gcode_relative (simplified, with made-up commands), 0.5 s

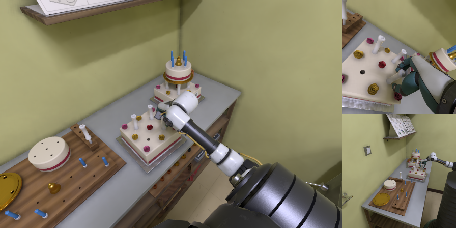R 481 -387 153, 10 1 -100, 99 -13 10, 36, tips 15 21 124, 24 74 126, 6 72 125, -10 40 60, -22 40 55. Base. Head -41 44. Camera 53 -59 717, 54 -47 -70, -66 -76 0

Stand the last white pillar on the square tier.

G91 G1 X0.1 Y0.3 Z21.8 A0.0 B0.0 C0.0 S35.2
M100 (thumb) 0.0 1.4 0.0
M100 (index) -0.1 -2.2 0.1
M100 (middle) 0.5 -1.1 0.0
M100 (ring) 0.1 0.8 2.1
M100 (little) 0.2 -0.6 2.1
